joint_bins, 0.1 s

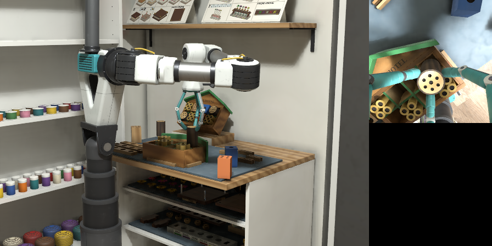R joints 87 53 -78 129 -87 98 45, 344 -147 993, 0 1 -100, -87 -50 0, 40, tips 0 -25 199, 23 14 200, -23 14 200. Torso joints 357. Base. Camera -899 -1743 1370, 59 79 -18, 80 -60 0

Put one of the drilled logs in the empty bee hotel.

127 128 127 128 127 127 128 36 128 128 128 128 128 128 128 128 128 128 128 128 128
